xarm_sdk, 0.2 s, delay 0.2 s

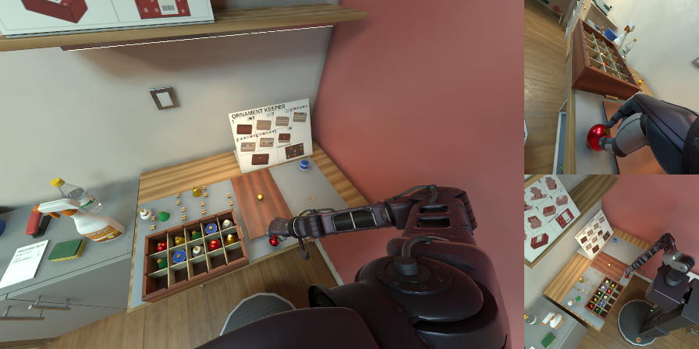R 325 -153 60, 4 6 -100, 64 77 7, 9, tips 13 24 104, 13 55 106, 6 36 62, -8 34 55, -17 33 50. Base. Head -20 50. Camera 122 -29 703, 60 -22 -77, -34 -94 0
arm.set_servo_cartesian([325.5, -152.7, 59.7, 175.9, -0.3, 140.2])
arm.set_gripper_position(92)
arm.move_thumb(12.8, 24.2, 104.4)
arm.move_index(13.1, 54.6, 105.6)
arm.move_middle(5.6, 36.5, 62.4)
arm.move_ring(-8.0, 33.5, 55.5)
arm.move_little(-17.5, 33.0, 49.7)
base.move(0.0, 0.0, 0.0)
head.move(-20.0, 50.1)

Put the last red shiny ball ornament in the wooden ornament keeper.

arm.set_servo_cartesian([325.3, -152.6, 59.7, 175.9, -0.3, 140.2])
arm.set_gripper_position(4)
arm.move_thumb(12.8, 29.2, 104.4)
arm.move_index(13.1, 48.6, 105.6)
arm.move_middle(5.6, 36.4, 62.4)
arm.move_ring(-8.1, 33.4, 55.4)
arm.move_little(-17.3, 33.1, 49.8)
base.move(0.1, 0.0, 0.0)
